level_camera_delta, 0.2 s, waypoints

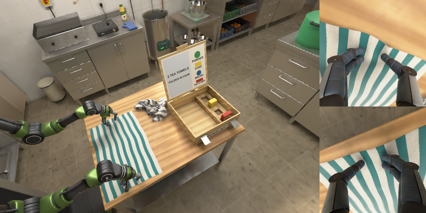R -259 935 249, 0 100 0, -97 0 -22, 39, tips 0 -28 146, 12 28 146, -12 28 146. L -465 935 672, 0 100 0, 74 0 67, 38, tips 0 28 146, 12 -28 147, -12 -27 147. Base. Camera 952, -8 76 64, 99 11 0

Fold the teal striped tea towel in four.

R500503500500500500490t500506500i500495500m500495500 L499503500500500500490t500494500i500505500m500505500 B500500500
